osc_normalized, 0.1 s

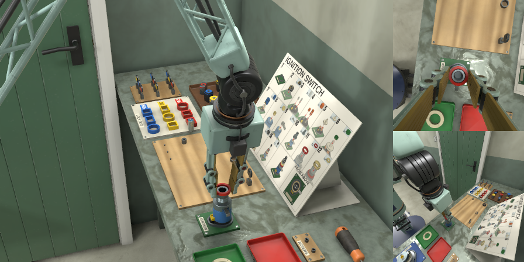R 678 266 119, -1 21 -98, 100 0 -1, 40. Base. Camera 348 -676 938, 23 80 -55, 96 -28 -2

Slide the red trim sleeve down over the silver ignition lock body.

[0.000, 0.000, -0.014, 0.000, 0.000, 0.000, 0.60, 0.000, 0.000, 0.000]
